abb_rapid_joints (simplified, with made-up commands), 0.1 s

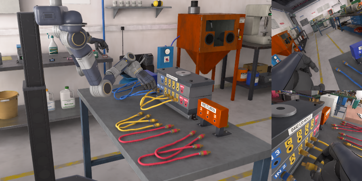R joints -15 29 -23 80 -35 -100 118, 555 -99 958, 47 7 -88, 15 -99 0, 4, tips 16 33 123, 16 60 124, 7 45 63, -10 43 56, -22 42 51. L joints 33 32 39 110 40 -111 -35, 396 453 1105, 37 -20 -91, -93 -17 -34, 19, tips 15 -23 124, 15 -71 125, 6 -43 74, -10 -40 66, -21 -39 60. Torso joints 679. Base. Camera -101 -1489 1445, 34 89 -31, 93 -36 0
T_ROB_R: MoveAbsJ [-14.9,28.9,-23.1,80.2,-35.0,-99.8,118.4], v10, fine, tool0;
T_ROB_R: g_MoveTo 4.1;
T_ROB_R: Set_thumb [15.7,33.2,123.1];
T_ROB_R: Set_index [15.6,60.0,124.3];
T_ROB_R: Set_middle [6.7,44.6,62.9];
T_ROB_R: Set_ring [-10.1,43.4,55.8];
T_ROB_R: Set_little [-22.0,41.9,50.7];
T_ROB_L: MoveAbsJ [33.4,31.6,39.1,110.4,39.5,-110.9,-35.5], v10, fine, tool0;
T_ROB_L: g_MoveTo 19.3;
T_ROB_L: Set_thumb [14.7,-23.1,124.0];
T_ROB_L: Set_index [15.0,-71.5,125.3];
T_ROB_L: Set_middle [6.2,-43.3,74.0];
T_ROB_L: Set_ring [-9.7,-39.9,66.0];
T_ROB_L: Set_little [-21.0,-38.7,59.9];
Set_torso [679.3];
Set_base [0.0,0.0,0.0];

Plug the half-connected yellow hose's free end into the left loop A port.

T_ROB_R: MoveAbsJ [-16.6,33.3,-21.3,70.6,-34.2,-99.0,124.2], v400, fine, tool0;
T_ROB_R: g_MoveTo 0.0;
T_ROB_R: Set_thumb [18.5,52.7,116.0];
T_ROB_R: Set_index [18.8,40.9,116.8];
T_ROB_R: Set_middle [6.7,44.8,63.0];
T_ROB_R: Set_ring [-10.2,43.7,55.6];
T_ROB_R: Set_little [-21.6,41.9,50.7];
T_ROB_L: MoveAbsJ [33.4,31.6,39.1,110.5,39.6,-111.0,-35.5], v10, fine, tool0;
T_ROB_L: g_MoveTo 19.4;
T_ROB_L: Set_thumb [14.8,-23.0,124.1];
T_ROB_L: Set_index [14.9,-71.5,125.2];
T_ROB_L: Set_middle [6.1,-43.5,73.7];
T_ROB_L: Set_ring [-9.8,-39.9,65.9];
T_ROB_L: Set_little [-20.7,-38.6,59.9];
